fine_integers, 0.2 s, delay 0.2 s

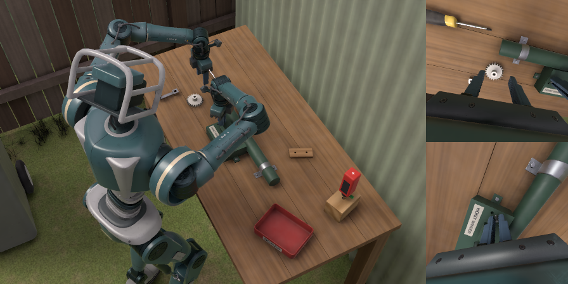R 477 8 64, 1 0 -100, 96 29 0, 10. L 556 186 132, 0 0 -100, -37 -93 0, 52. Base. Camera -491 -907 1678, 43 43 -80, 68 -73 -3
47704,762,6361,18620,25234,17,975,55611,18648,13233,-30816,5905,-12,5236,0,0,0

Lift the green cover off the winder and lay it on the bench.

48417,628,5972,16575,26629,20,0,55588,18634,13229,-30816,5904,-12,5236,-16,6,0
